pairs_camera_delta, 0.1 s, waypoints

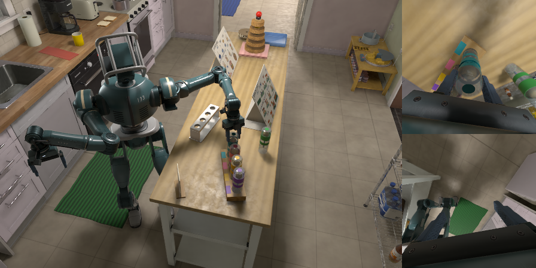R -680 159 1379, -1 74 67, -90 28 -32, 110. L 176 21 1652, 6 82 56, 91 -29 31, 55. Base. Camera 1297, 0 -74 -67

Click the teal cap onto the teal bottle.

R: position x=-1 y=+0 z=+0 rotation rx=+0.1 ry=+0.7 rz=+0.5 | L: position x=+0 y=+8 z=+7 grip=-4 | base forward=+0 left=+0 turn_left=+0.0
